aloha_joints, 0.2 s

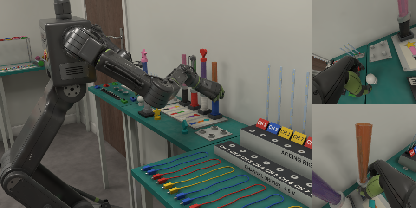R joints 50 32 -65 92 10 -64 121, 629 -132 860, 47 47 -75, 71 -71 0, 23, tips 15 20 124, 15 73 125, 7 43 69, -9 40 61, -21 40 55. L joints 79 57 -111 128 30 -85 117, 404 258 826, 0 0 -100, -84 -54 0, 33, tips 15 -14 124, 15 -80 125, 6 -43 74, -10 -40 66, -22 -39 59. Torso joints 414. Base. Camera -183 -1518 1352, 34 89 -31, 93 -37 -6
[1.377, 0.995, -1.942, 2.228, 0.530, -1.485, 2.036, 0.35, 0.015, -0.014, 0.124, 0.015, -0.080, 0.125, 0.006, -0.043, 0.074, -0.010, -0.040, 0.066, -0.022, -0.039, 0.059, 0.871, 0.567, -1.129, 1.601, 0.176, -1.113, 2.117, 0.23, 0.015, 0.020, 0.124, 0.015, 0.073, 0.125, 0.007, 0.043, 0.069, -0.009, 0.040, 0.061, -0.021, 0.040, 0.055, 0.414, 0.000, 0.000, 0.000]

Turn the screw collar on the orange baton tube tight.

[1.379, 0.997, -1.942, 2.228, 0.532, -1.484, 2.033, 0.34, 0.015, -0.013, 0.124, 0.015, -0.080, 0.125, 0.006, -0.043, 0.074, -0.010, -0.040, 0.066, -0.022, -0.039, 0.059, 0.959, 0.691, -1.217, 1.534, 0.516, -0.717, 1.758, 0.23, 0.015, 0.021, 0.124, 0.015, 0.072, 0.125, 0.007, 0.043, 0.071, -0.009, 0.040, 0.063, -0.021, 0.039, 0.056, 0.413, 0.000, 0.000, 0.000]
